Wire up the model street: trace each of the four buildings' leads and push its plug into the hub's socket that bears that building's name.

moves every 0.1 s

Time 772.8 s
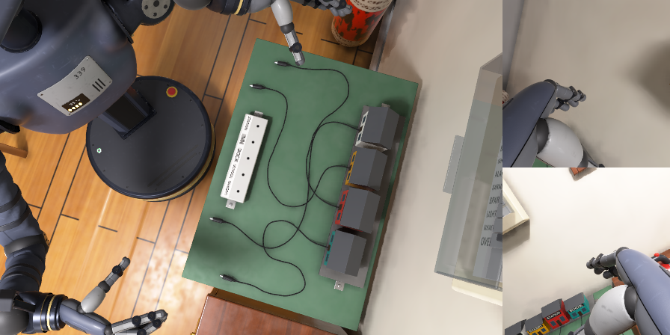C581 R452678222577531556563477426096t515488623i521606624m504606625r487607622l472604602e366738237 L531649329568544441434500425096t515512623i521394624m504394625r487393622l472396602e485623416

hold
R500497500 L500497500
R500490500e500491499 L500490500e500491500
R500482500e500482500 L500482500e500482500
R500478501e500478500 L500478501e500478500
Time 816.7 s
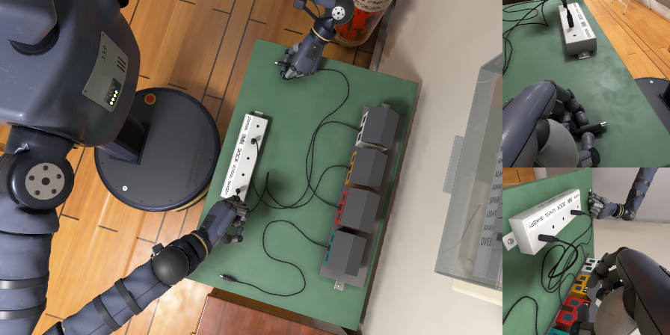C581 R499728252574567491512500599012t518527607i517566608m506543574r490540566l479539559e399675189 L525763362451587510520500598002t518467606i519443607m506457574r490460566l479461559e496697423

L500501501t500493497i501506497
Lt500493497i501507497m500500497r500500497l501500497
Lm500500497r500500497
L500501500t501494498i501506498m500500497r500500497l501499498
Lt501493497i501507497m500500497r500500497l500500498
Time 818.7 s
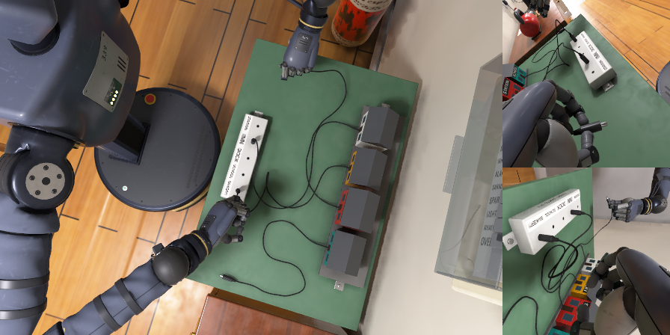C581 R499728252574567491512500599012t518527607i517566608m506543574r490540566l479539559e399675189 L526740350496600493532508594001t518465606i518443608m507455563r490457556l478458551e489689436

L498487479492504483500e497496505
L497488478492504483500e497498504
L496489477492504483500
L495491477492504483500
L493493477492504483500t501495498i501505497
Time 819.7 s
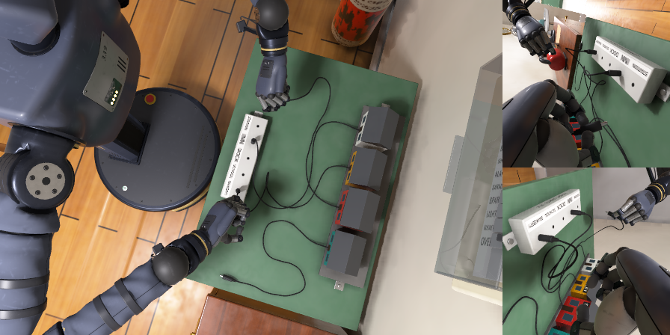C581 R499728252574567491512500599012t518527607i517566608m506543574r490540566l479539559e399675189 L521732323552577463551507586001t518465606i519443608m507455563r490457556l478458551e487693436

L483505476492504483500
L482507479492504484500
L480510486493504485500
L479514493494504486500
L481513499495503490500
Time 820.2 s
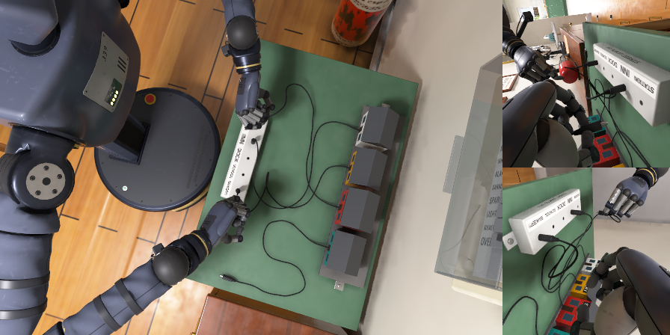C581 R499728252574567491512500599012t518527607i517566608m506543574r490540566l479539559e399675189 L511735314568554450559502581001t518465606i519443608m507455563r490457556l478458551e481705434

L487510502497501494500
L494505502499500497500
hold
hold
hold
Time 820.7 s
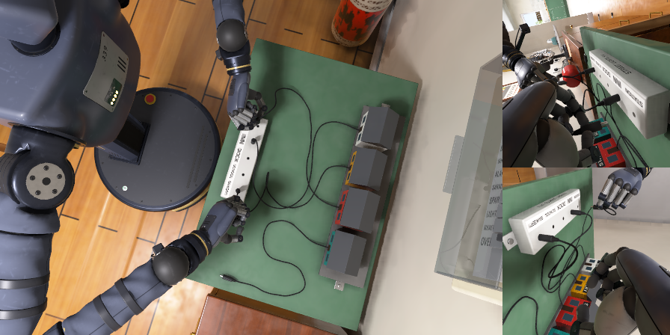C581 R499728252574567491512500599012t518527607i517566608m506543574r490540566l479539559e399675189 L508738314570548448559501580001t518465606i519443608m507455563r490457556l478458551e477708436

L501507501
L501514501501500500500
L501517500
L501516500
L500512500
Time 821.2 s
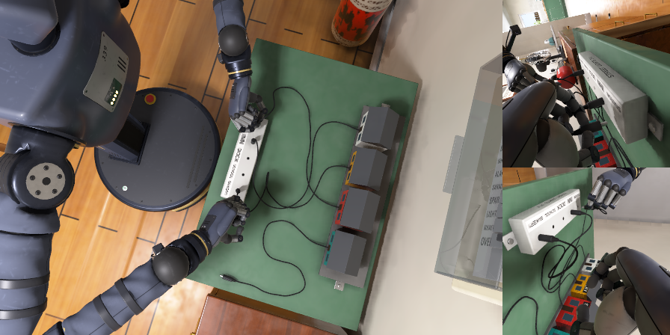C581 R499728252574567491512500599012t518527607i517566608m506543574r490540566l479539559e399675189 L508745314570549448559500580001t518465606i519443608m507455563r490457556l478458551e476710435

L500507500
L500505500
L500505500
L500505500
L500505500
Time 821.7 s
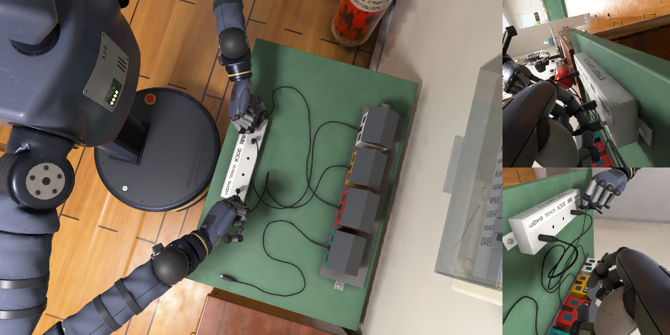C581 R499728252574567491512500599012t518527607i517566608m506543574r490540566l479539559e399675189 L508748314570549448560500580001t518465606i519443608m507455563r490457556l478458551e476711435

Lt500497499
Lt500496498i501505497
L500502501t501494498i501506497
Lt501493497i501507496
Lt501491496i501510495
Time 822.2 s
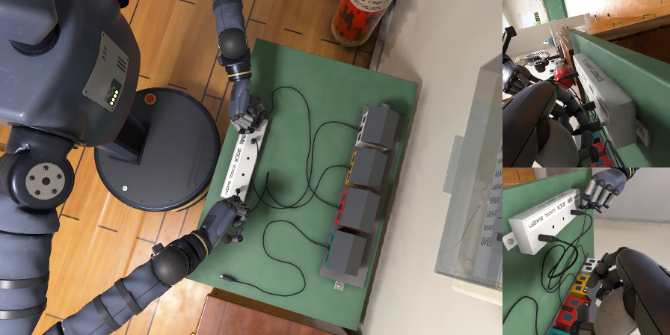C581 R499728252574567491512500599012t518527607i517566608m506543574r490540566l479539559e399675189 L508748314570549448560500580001t517465606i519444607m507455563r490457556l478458551e475711435

L501503501t502484492i503515491m500500501r500500501l500500501
L502504501t503480488i504518487
L502505502
L501507502t503480488i504520487m500500499r500500499
L501508502l500500499
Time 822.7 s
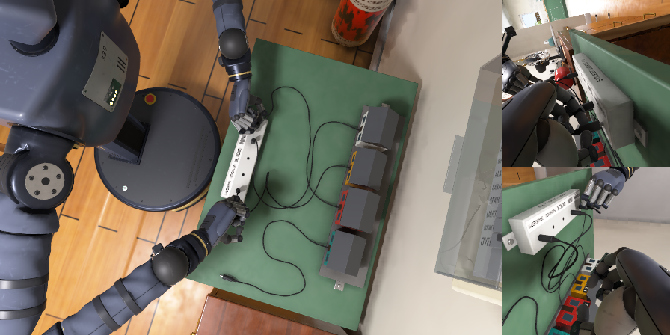C581 R498728252574567491512500599012t518527607i517566608m506543574r490540566l479539559e399675189 L508749314570548448560500580000t517464606i519443608m507455563r490457556l478458551e475711435

L502508502
L502509503
L502509503
L502511503
L502511503
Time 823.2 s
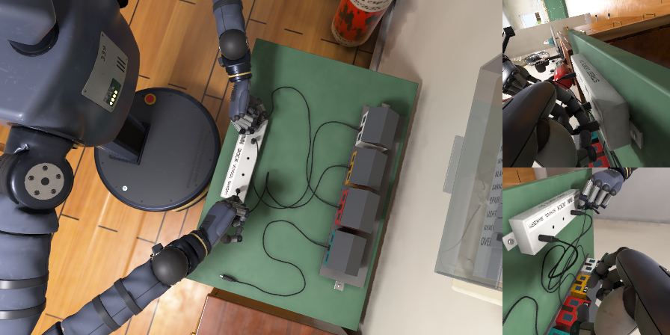C581 R498728252574567491512500599012t518527607i517566608m506543574r490540566l479539559e399675189 L508750314570548448560500580000t516464605i519443608m507455563r490457556l478458551e475711435

L502511503
L503510503i504521485
hold
L502510503502500501500
hold
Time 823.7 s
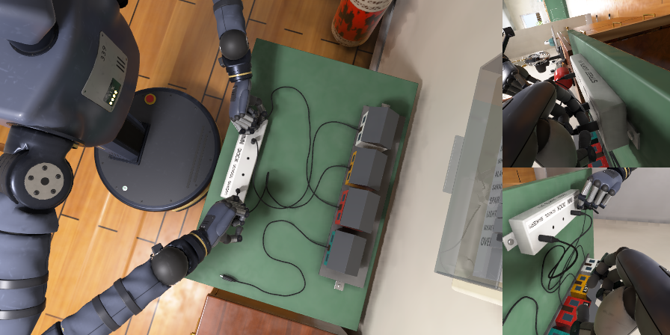C581 R498728252574567491512500599012t518527607i517566608m506543574r490540566l479539559e399675189 L508750314570548447560501580000t515464605i519443608m507455563r490457556l478458551e476711435

hold
L502506502t505482490i504519487
L501503501t504485492i503517489
L501500501t504486492i503516490
L500498500t504487493i503515491
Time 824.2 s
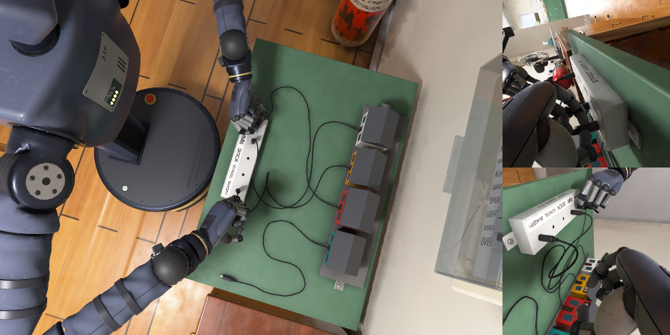C581 R499728252574567491512500599012t518527607i517566608m506543574r490540566l479539559e399675189 L508750314570549448560500580000t516464605i519443608m507455563r490457556l478458551e476711434

L500498500t503488494i502514492
Lt502489494i502513492
Lt501492496i501509495
Lt500494497i500508495
Lt500493496i500509495
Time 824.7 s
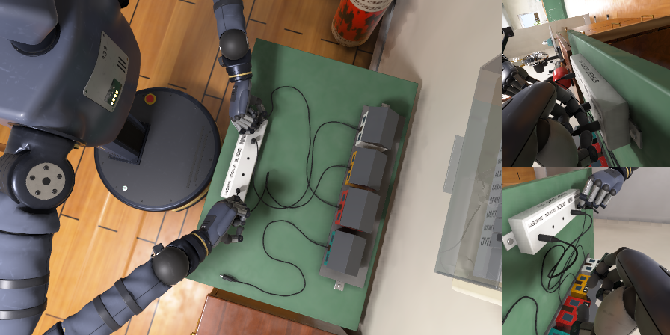C581 R499728252574567491512500599012t518527607i517566608m506543574r490540566l479539559e399675189 L508750314570549448560500580000t517465606i518443608m507455563r490457556l478458551e476711434

Lt501495498i501506497
R500501497501500503500 Lt500498499i500503499
R499502492502501507500 Lt500499500i500501500
R499502486502502512500 Lt500501500i500499500
R499503481503502516500 Lt500502500i500497500
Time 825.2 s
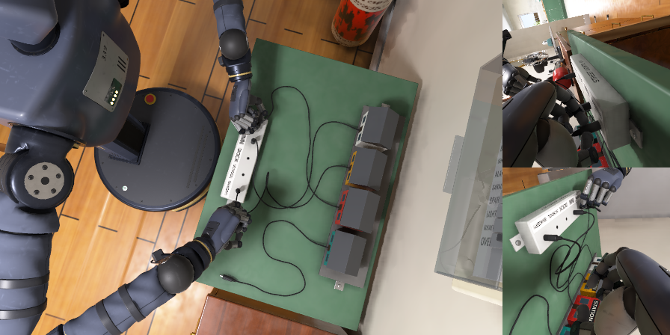C581 R498729248564576492514499599012t518527607i517566608m506543574r490540566l479539559e399674189 L508750314570549448560500580003t517466606i518442609m507455563r490457556l478458551e476711434

R499503479504502518500 L499499501t500504501i500496499
R499503478504503519500 L497497502t500507500i499492499m500501503r500501502l500501501
R499504478504503519500 L493495505t500504500m500501507r500503503l501502505
R499505478504503519500 L489493508i499496500m500502507r500502506l501501504
R499506478504503519500 L489488509m500500506r500501504l501502504
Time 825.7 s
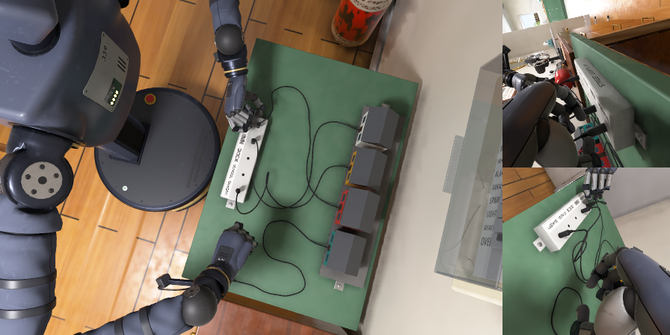C581 R496732236534594496519497598012t518527607i517566608m506543574r490540566l479539559e404676189 L505747317570549448560500580012t517472607i517434608m507457570r490460561l478460555e474710437

R499509477504503519500 L492479509m500500505l501501504
R499512476504503519500 L499472506501499500500r500500502l500501504
R499514476504503519500 L508466502501499501500r500500502
R499517475504503519500 L517466502501498503500r500500502
R499520474503503519500 L524470507503495505500r500500502
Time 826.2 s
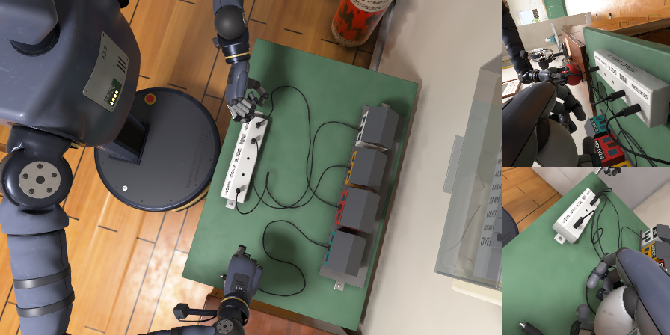C581 R494740223499600504525497597012t518527607i517566608m506543574r490540566l479539559e413683190 L509731320570552451557500582012t517472607i517434608m507457574r490460564l478461559e477702440

R499521473503503519500e526510505 L527480512505493508500r500500502
R499522473504502519500 L527491517505492509500r500500502
R499520475503502517500 L525499518505492509500
R498517481502502514500 L520501515505493507500
R499511487501501509500 L513501510503495505500
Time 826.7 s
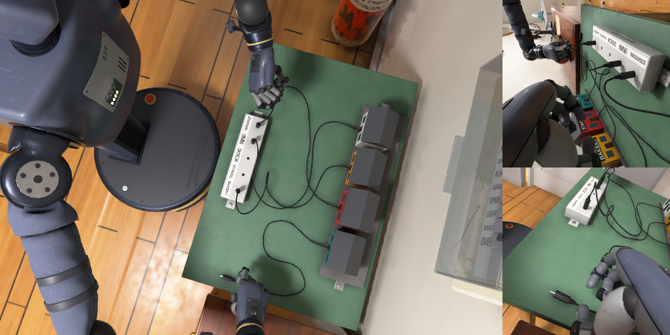C581 R492750211469595510530499595012t518527607i517566608m506543574r490540566l479539559e427689193 L521728328567566466546500589012t517472607i517434608m507457574r490460566l478461559e481693442

R499505494500501504500 L505500505501498502500
hold
R499500500500500500500 L500500500
hold
hold
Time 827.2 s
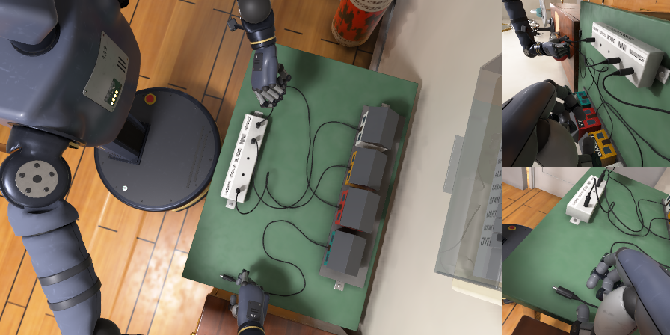C581 R492751210468594511530499595012t518527607i517566608m506543574r490540566l479539559e429690194 L522729329566567466545500589012t517472607i517434608m507457574r490460566l478461559e481692442

R496507506499501500500
R491515511499502500500
R489520512
R491521510500502500500
R495519505
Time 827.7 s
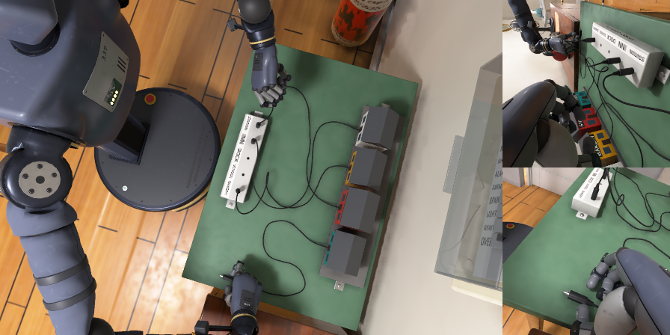C581 R488759215468594511533500594012t518527607i517566608m506543574r490540566l479539559e425692194 L522728329566567466545500589012t517472607i517434608m507457574r490460566l478461559e481692442

R498514502
R500509501
R500505500
R500503499
hold
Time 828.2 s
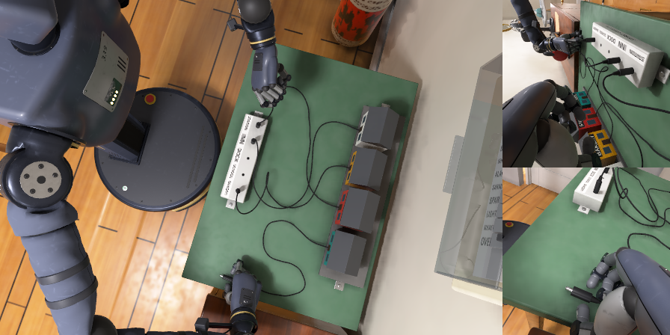C581 R488763215468594511533500594012t518528606i517566608m506543574r490540566l479539559e425694195 L522728329566567466545500589012t517472607i517434608m507457574r490460566l478461559e481692442

Rt499500500
hold
Rt499504500i500496500
R500501500t500505500
R500500500i501495500
Ri501495500
Ri501495500
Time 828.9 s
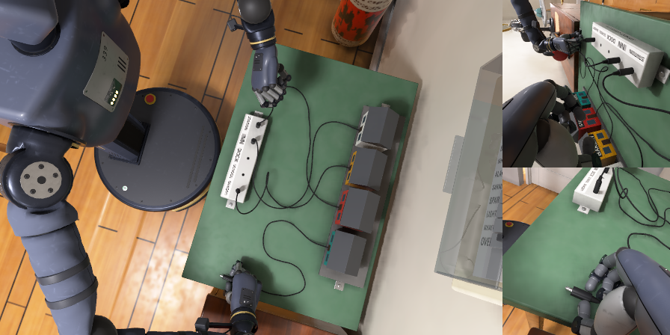C581 R488763215468594511533500594004t518532606i518561608m506543574r490540566l479539559e425694195 L522729329566567466545500589012t517472607i517434608m507457574r490460566l478461559e481692442

Rt499502500i500495500
Rt499503500i500495500
Rt500500499i500499500
Rt501502498i501497498m500500499r500500499l500500499
Rt501506497i501495496m500500497r500500497l500500497
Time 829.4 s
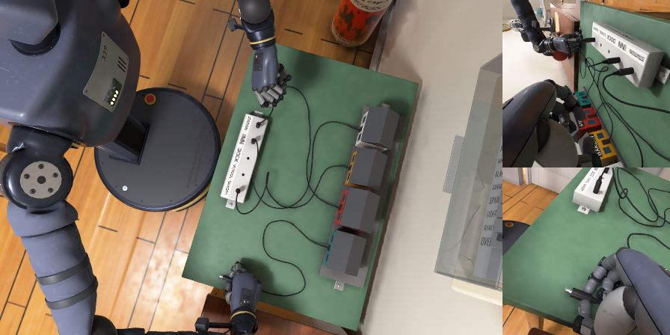C581 R488763215468594511533500594002t518533606i519557608m506543574r490540566l479539559e425694195 L522728329566567466545500589012t517472607i517434608m507457574r490460566l478461559e481692442

Rt501507497i501494496
R500499500t500507497i501493496m500500497r500500497l501501497
Ri501493497m500500497r500500497
Rm500500497r500500497l501501498
Rm500500497r500500497l500500498
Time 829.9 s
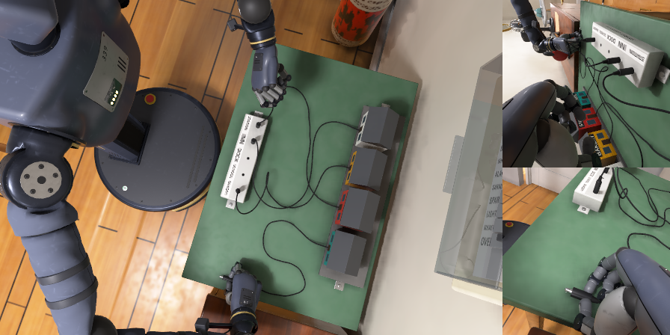C581 R488763215468594511533500594000t518535605i519556607m507543569r490540561l479540555e425694195 L522728329566567466545500589012t517472607i517434608m507457574r490460566l478461559e481692442

Rt501508497i502492496m500500497r500500497l500500498
R500496500t501509496i502491495m500500497l500500498
R499492500499500498500t501510496i502490495m500500497r500501498
R499486500498501496500m500501498l500501499
R500480501497501495500m500501498r499501499
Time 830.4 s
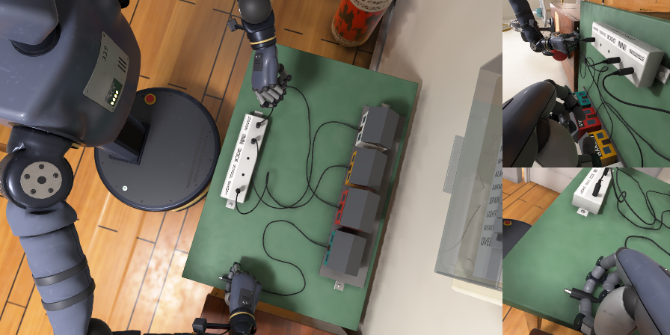C581 R488759215471595510534501594000t517535606i520556608m507544564r491541557l479541552e423692193 L522729329566567466545500589012t517472607i517434608m507457574r490460566l478461559e481692442

R501472504495502492500m500501499r499501499l500501499
R503467508493503488500t501509496i500491495m500501499
R506468514491504486500t501505497i499494497r500501499
R508471520490504485500t501504498i500495498r500502499
R509475523491504485500
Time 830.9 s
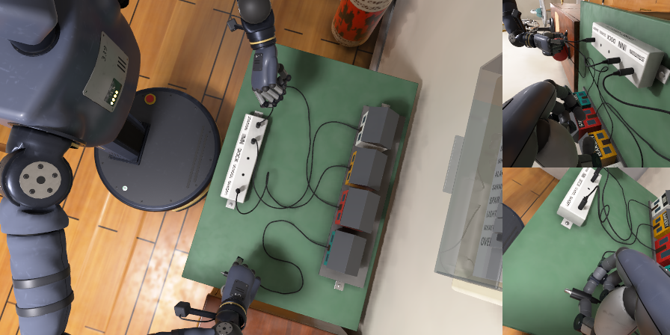C581 R491744220492600497540506592001t518534606i519556608m507545563r490542556l478542551e412682189 L522728329566567466545500589012t517472607i517434608m507457574r490460566l478461559e481692442

R511477524491504484500
R511479524491504484500t501505498i501495497
R511480525490504484500
R511481526490504484500
R512482527491503484500t501506497
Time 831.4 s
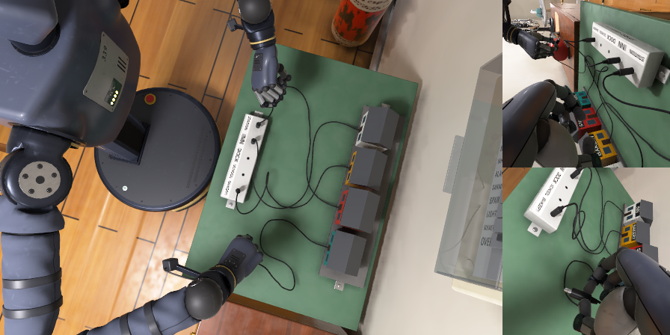C581 R498732233520595478549510587001t518534606i519556608m507545563r490543556l478542551e408678189 L522728329566567466545500589012t517472607i517434608m507457574r490460566l478461559e481692442

R512484527491503485500i501494497
R513486528490504485500
R515489529490504484500e521514504
R516493531490504484500t501507497e528520507
R517497533490504484500i502493496e533528511
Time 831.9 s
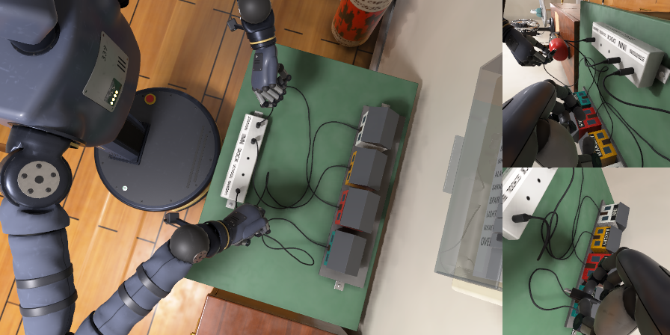C581 R506725247543581460557510581001t518534606i519556608m507545563r490543556l478542551e417684190 L522728329566567466545500589012t517472607i517434608m507457574r490460566l478461559e481692442

R518500535490504484500t501508497
R515501536490504483500t501509496i501492495
R511503538490504484500t501510495i501491494
R504503540490504484500i501490494
R496505540490504484500
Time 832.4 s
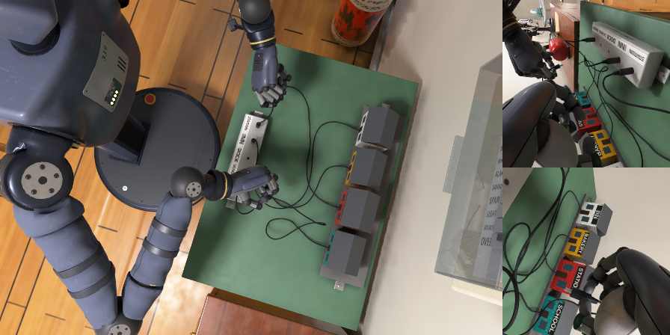C581 R514725267560557444565505575001t518535606i519556608m507545563r490543556l478542551e436705204 L522729329566567466545500589012t517472607i517434608m507457574r490460566l478461559e481692442

R484513536490504485500
R474521529491503487500e499536529
R470524519493502490500e489527518
R473523511496501493500e484519511
R480517506497501495500e486512506
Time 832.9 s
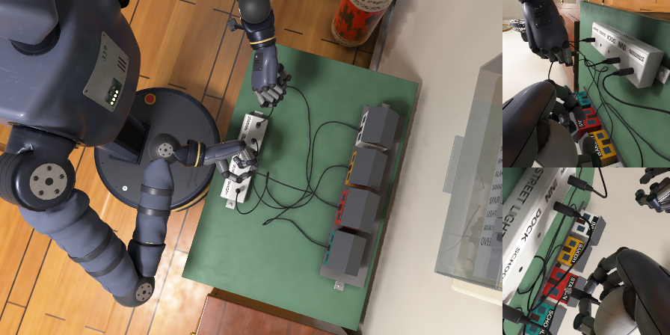C581 R503733280567537435570501572001t518535606i519556608m507545563r490543556l478542551e435722217 L522729329566567466545500589012t517472607i517434608m507457574r490460566l478461559e481692442

R488510503
R495505501
hold
R500500500
hold
R500501500
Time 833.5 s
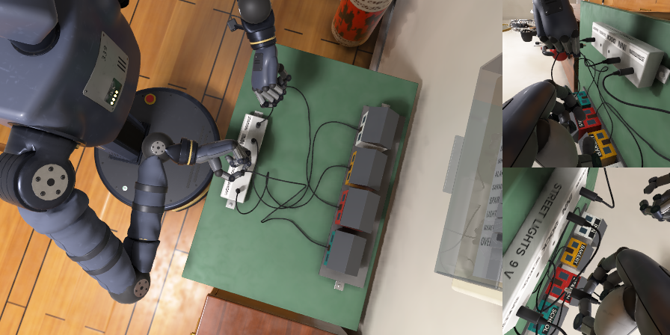C581 R498737281567533434570500571001t518535606i519556608m507545563r490543556l478542551e433724218 L522729329566567466545500589012t517472607i517434608m507457574r490460566l478461559e481692442

R500507501501500498500
R500514501501500497500
R500517501501500497500
R500516500501500498500
R500512500
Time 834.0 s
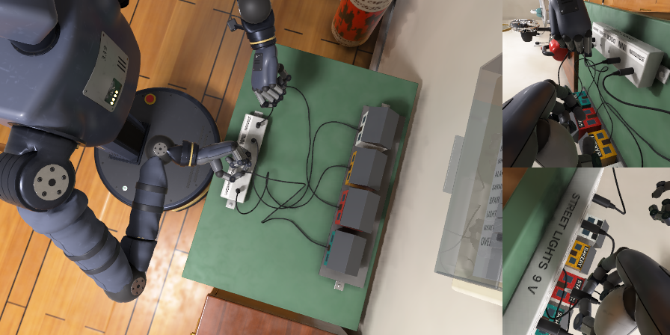C581 R499744281568532434570496571001t518535606i519556608m507545563r490543556l478542551e430726218 L522729329566567466545500589012t517472607i517434608m507457574r490460566l478461559e481692442

R500508500
R500505500
R500505500
R500505500
R500505500
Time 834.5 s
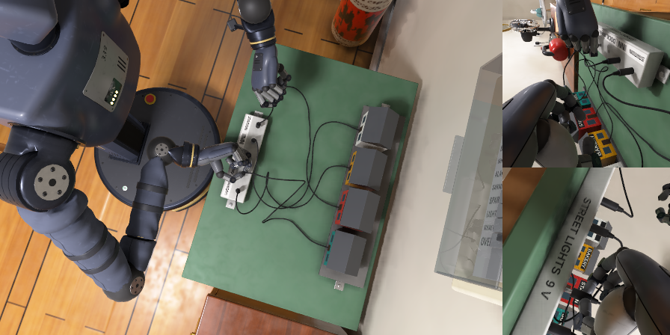C581 R499747281568531434570496571001t518535606i519556608m507545563r490543556l478542551e429726219 L522728329566567466545500589012t517472607i517434608m507457574r490460566l478461559e481692442

Rt502509496i502492495
R500502500500500500500t502510495i502491494
hold
hold
R499503499t502512494i502488493
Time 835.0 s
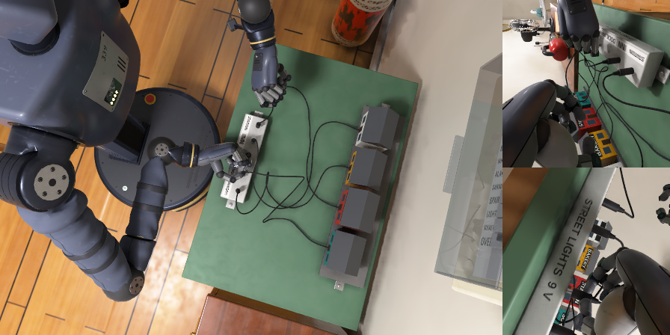C581 R499747282569531434570496571001t517535606i519556608m507545563r490543556l478542551e429726219 L522728329566567466545500589012t517472607i517434608m507457574r490460566l478461559e481692442

R499504499t503519489i503483488m500500501r500500501
R499505499t504521487i504481486
R499506499i504480486
R499507499m500500499r500500499
R499507499
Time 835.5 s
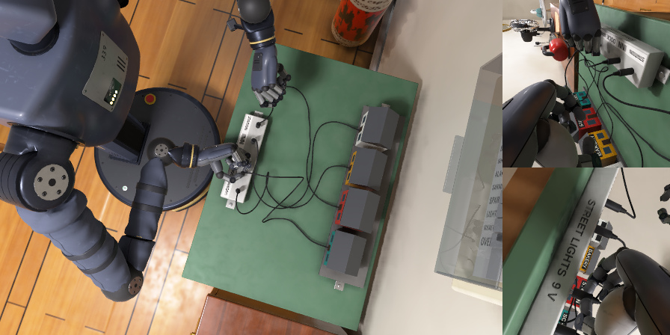C581 R498748281569531434570495571000t517536606i519556608m507545563r490543556l478542551e428726219 L522728329566567466545500589012t517472607i517434608m507457574r490460566l478461559e481692442

R499508499e501499499
R499509498
R499510498
R499508498
R498509498
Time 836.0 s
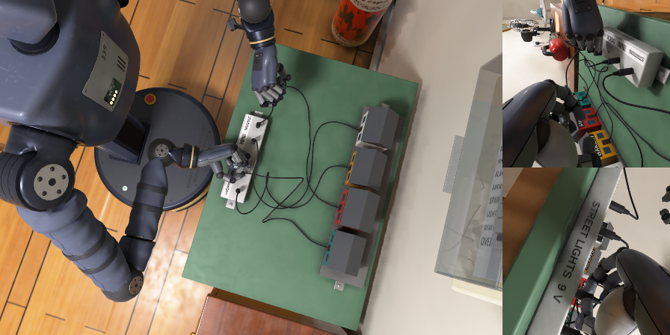C581 R498750281569531434570495571000t516536606i518556608m507545562r490543556l478542551e428726218 L522728329566567466545500589012t517472607i517434608m507457574r490460566l478461559e481692442

R498510498
hold
hold
hold
R499505499t504517490i504482488
R500502499t504515491i503484489
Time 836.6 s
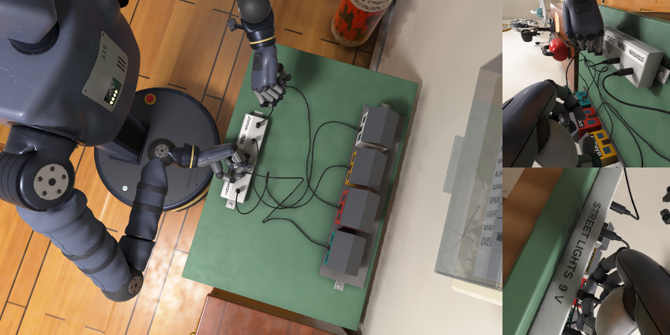C581 R498750281569531434570495571000t515536606i518556608m507545562r490543556l478542551e428726218 L522729329566567466545500589012t517472607i517434608m507457574r490460566l478461559e481692442

R500499500t504514492i503485490
R501497500t504513493i503486491
Rt503512494i502487492
R500498500t502510495i502489494
Rt501509496i502491495
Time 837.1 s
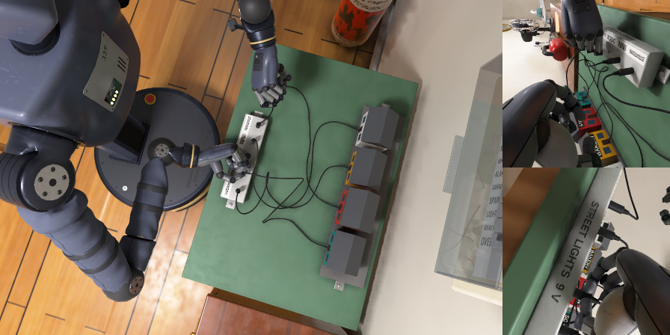C581 R498749281568532434570496571000t517535606i520556609m507545562r490543556l478542551e429726219 L522728329566567466545500589012t517472607i517434608m507457574r490460566l478461559e481692442

R501499500t501510495i501490494
Rt500509495i500491494
Rt500505498i501495498
Rt501500500i502500500
R500499500t501499500i502502500
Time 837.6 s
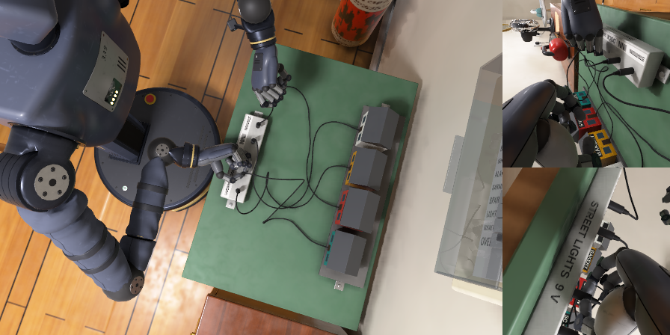C581 R499749281569531434570496571002t517534607i520557609m507545562r490543556l478542551e429726219 L522728329566567466545500589012t517472607i517434608m507457574r490460566l478461559e481692442

Rt501498500i501503500
Rt500496501i500504500
Rt499492501i499509500m500499503r500499502l500499501
Rt498487500i497516499m500499506r500497503l501497503
Rt499490499r500498506l500498505
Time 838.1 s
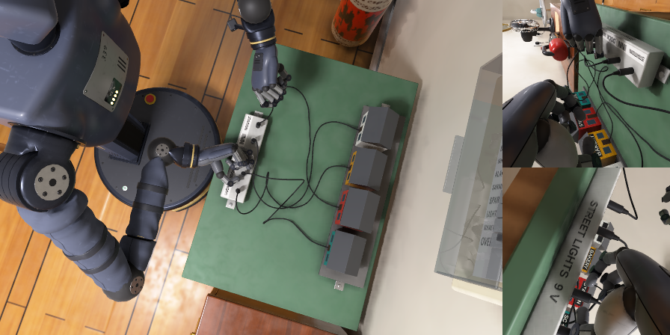C581 R499749281569531434570496571020t517522607i518571608m507544567r490541558l479539553e429726219 L522728329566567466545500589012t517472607i517434608m507457574r490460566l478461559e481692442

Rt499493499i497507499m500500506r500499504
Rt500498500m500500506l500500502
Rt500499500r500500502l501500502
hold
Rm500500501r500500502l500500502
Rr500500502l500500502
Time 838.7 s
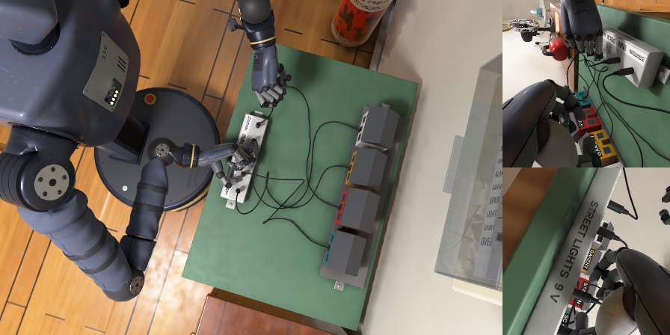C581 R499749281569531434570496571026t516519606i516575607m507544574r490540564l479539558e429726219 L522728329566567466545500589012t517472607i517434608m507457574r490460566l478461559e481692442

R498499501r500500502 L499499500
R495498504r500500502l500500502 L500498500
R492495509 L500496500
R488491513 L500494500
R494482513500499501500e508504508 L500493500
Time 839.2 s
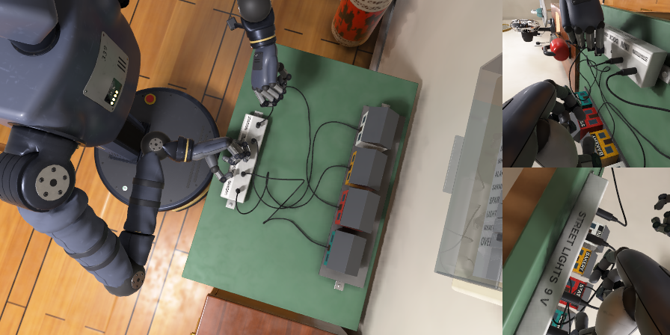C581 R495747285569532434570496571026t516519606i516575607m507544574r490540566l478539560e428728221 L522727329566567466545500589012t517472607i517434608m507457574r490460566l478461559e481692442

R509472506501498502500e517496503 L500494500
R524465498502497503500e522487495 L500494500
R531463489502496504500e522478487 L500494500
R532468478503495506500 L500494500
R529477466504494507500 L500494500
